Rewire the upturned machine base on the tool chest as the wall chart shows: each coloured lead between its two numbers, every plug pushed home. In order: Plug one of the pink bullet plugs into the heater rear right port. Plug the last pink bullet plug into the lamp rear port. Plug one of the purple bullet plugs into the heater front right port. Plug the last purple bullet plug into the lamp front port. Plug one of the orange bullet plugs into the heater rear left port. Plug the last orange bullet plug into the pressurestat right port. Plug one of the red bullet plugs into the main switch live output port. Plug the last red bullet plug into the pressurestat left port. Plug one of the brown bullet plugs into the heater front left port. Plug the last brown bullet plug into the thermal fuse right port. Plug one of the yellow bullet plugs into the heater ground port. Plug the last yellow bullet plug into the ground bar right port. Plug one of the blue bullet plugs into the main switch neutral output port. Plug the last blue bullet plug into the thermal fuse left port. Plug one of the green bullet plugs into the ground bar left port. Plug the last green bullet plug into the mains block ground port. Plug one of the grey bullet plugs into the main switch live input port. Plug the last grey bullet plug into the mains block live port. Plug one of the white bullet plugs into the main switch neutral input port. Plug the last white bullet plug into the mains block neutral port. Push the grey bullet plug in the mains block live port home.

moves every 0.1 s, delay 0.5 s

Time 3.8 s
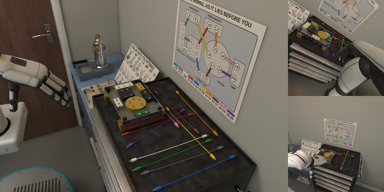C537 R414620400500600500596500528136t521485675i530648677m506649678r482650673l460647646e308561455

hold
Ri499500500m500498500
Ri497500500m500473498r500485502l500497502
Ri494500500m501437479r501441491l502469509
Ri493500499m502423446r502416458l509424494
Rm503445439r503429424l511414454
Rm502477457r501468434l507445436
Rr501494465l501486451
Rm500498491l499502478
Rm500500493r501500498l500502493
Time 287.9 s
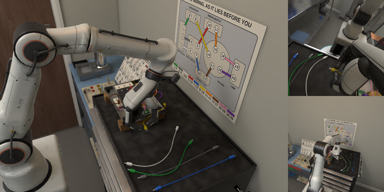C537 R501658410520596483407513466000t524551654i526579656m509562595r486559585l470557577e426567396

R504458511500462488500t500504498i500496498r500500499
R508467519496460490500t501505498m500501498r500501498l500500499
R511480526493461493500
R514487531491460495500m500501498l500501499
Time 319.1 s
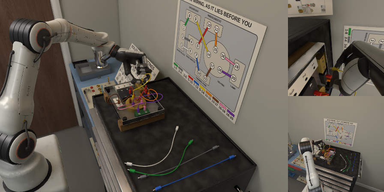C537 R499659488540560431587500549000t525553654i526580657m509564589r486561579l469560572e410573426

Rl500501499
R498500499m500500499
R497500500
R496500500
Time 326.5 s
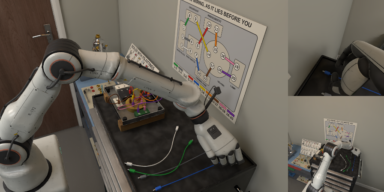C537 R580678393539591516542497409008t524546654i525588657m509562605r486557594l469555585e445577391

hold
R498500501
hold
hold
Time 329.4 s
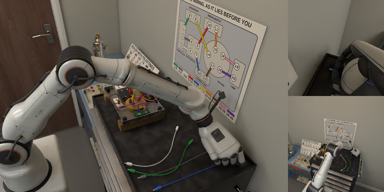C537 R585683395540591514539497408000t525553653i527580656m509563590r486559581l469560573e451583394

R494483497
R488465495m500500502r500499501l501500501
R485451493
R483448493
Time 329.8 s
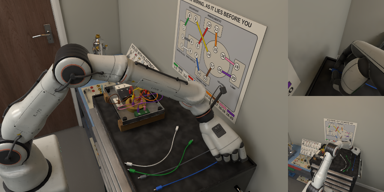C537 R585678395540591514539497408000t525553654i526580656m509562593r486560583l469558575e450582393

R479446491t500503499i500497499
R475448489m500500499r500501499l500500499
R470451486t501504498i501496498m500501498r500501498l500501499
R465455485m500501497r500501497l500501498
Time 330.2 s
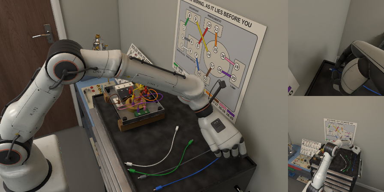C537 R582668394540590514539497408000t525553655i526580656m509562595r486559584l469557576e446578392

R461460483t501505498i501495498m500501497r500501497l500501498
R458462481m500501497r500501497l500501497
R458463482m500501497
R462461486499499501500r499501498
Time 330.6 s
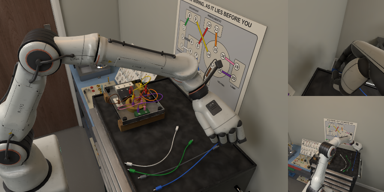C537 R573645389541590514539496408000t524553654i526580657m509562595r486559584l469557576e433569389

R481461500498495504500
R503465516498491507500
R523479531496486509500
R533491542494481511500
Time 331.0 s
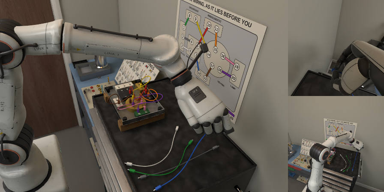C537 R556628382541590514539496408000t525554654i526580657m509564591r486560581l469559573e414561384

R530498549492478512500
R522499554490475512500
R508499556488472511500
R496499558487470510500t501503498i501497498
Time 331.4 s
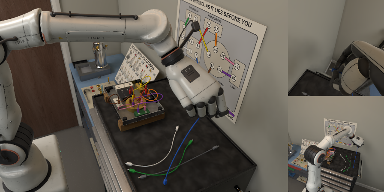C537 R551612384534593515548496413000t525554654i526580657m509564589r485561580l468559573e405559382

R487498558486469508500t501504498i501496498
R483498557484468507500
R481499556482468505500i500496498
R480500556481468503500
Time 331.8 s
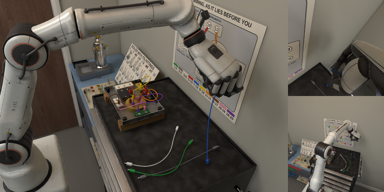C537 R561612406511599509576497435000t525554654i526580657m509564589r485561580l468559573e424565389

R480500556481468501500
R480500555482468499500
R479501556482467497500
R479501556483468494500
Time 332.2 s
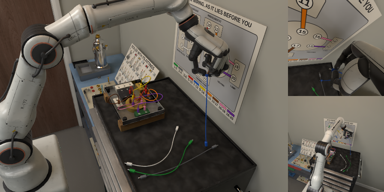C537 R556611427500599489596497471000t525554654i526580656m509564589r485561580l468559573e430569397

R479503556484469492500
R481505550487473492500
R488504531493483494500
R496501509
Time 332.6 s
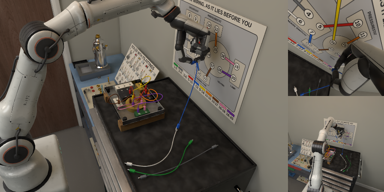C537 R547611453513590459596499527000t525554654i526580656m509564589r485561580l468559573e426569405

R501499498502499500500
R500499497i501497498
R499499498t500502499i500498499m500499502r500500501l501499501
Rm500499504r500499503l501499503
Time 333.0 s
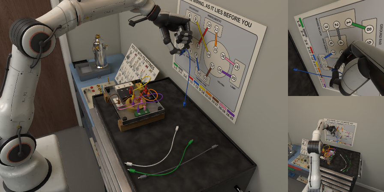C537 R540612476542576450576501565000t525554654i526580656m509564589r485561580l468559573e419568409

Rm500499505r500498504l501499504
Rm500499504r500499504l501499503
R495502512498494497500
R489506534493484493500
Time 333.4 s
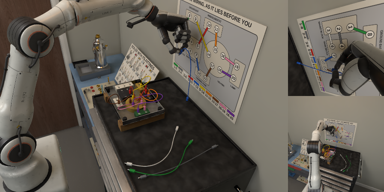C537 R540612477544575451575500566000t525554654i526580656m509564589r485561580l468559573e418567408

R485509545491480491500m500500502l501500501
R486510543493482492500
R488509536496485493500
R490508530497489494500t501503499m500501499r500500499l501500499
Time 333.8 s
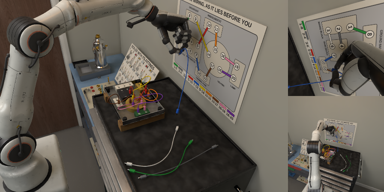C537 R540612477545575451574499567000t525553654i526580656m509562594r485559584l469558576e418567408

R492506523498491496500t501504499i501496499m500501498r500500498
R494505518499493497500t501504498i501496498m500501497r500501497l500501498
R491504507m500500497l500501498
R485506495t500503498i500497498
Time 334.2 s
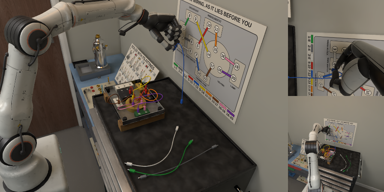C537 R536615494563564457556500583000t525553654i526580656m509562596r485559585l469557577e415567411

R476509484501499500500t500502499i500498499m500500501r500499501l501500501
R469513478501499501500m500500502r500499502l501499502
R463515474m500500503
R461518472500501502500t501503499m500500501
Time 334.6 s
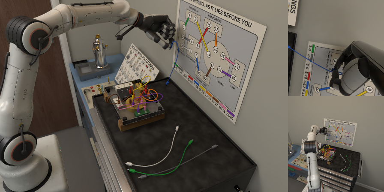C537 R533619507573557464544501590000t525554654i526580657m509563594r486560583l469558576e415568414

R459519472500501502500i501497499m500500499r500500499l500500499
R458520472500501502500t501504498i501496498m500500498r500501498l500501498
R458520473500501502500m500501497r500501497l500501497
R459522474m500501497r500501497
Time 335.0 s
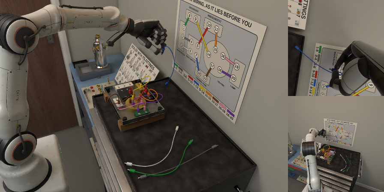C537 R521624500574558466542499591000t525553654i526580656m509563594r486559584l469558576e408564406

R459525475m500501497r500501497l500501498
R460526477499501502500
R465530480
R472534484
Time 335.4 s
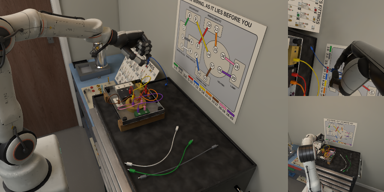C537 R503632489574559467542499591000t525554654i526580656m509563593r486560583l469558575e398559393

R481535489
R491532494
R498522498
hold
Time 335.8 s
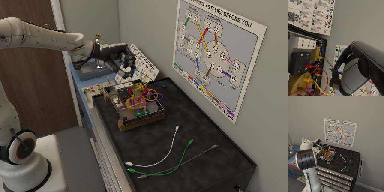C537 R485643479573560467542499591000t525554654i526580656m510564590r486561580l468559573e392558382

R500501499500501501500
R500499498t500503499i500497499l501500500
Rt500502499i500498499m500499503r500499502l501499502
Rm500499504r500499504l501499503
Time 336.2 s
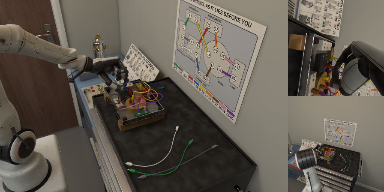C537 R479658475573560466542500591000t526554654i526580656m510564590r486561580l468559573e392558383

Rm500499505l501499504
Rr500499503l501499503
hold
hold
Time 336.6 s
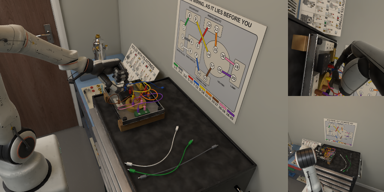C537 R479659475572560465543500590000t525554654i526580656m510564590r486561580l469559573e392558385

hold
Rm499500501r500500501
hold
hold
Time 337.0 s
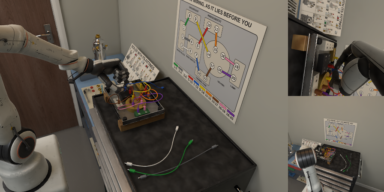C537 R479659475572560465543500590000t525553654i526580656m510563595r486559585l469557577e392558385

hold
hold
hold
hold
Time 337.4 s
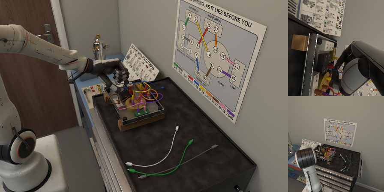C537 R479659475572560465543500590000t525553654i526580656m509562595r486559586l470557577e392558385

hold
R501505500t500503499i500497498
R501511500t501504499i501496498m500500498r499501498l500501499
R501511499m500501496r499501496l500501497
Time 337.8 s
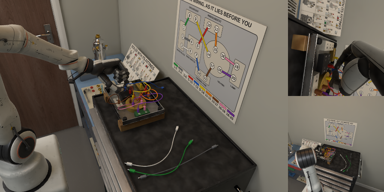C537 R479659475572560465543500590000t525553654i526580656m509562596r486559586l470557577e392558385

R500507499t501505498
R500503499m500501496r500501496l500501497
R499502499i500495498l500501498
R498501498
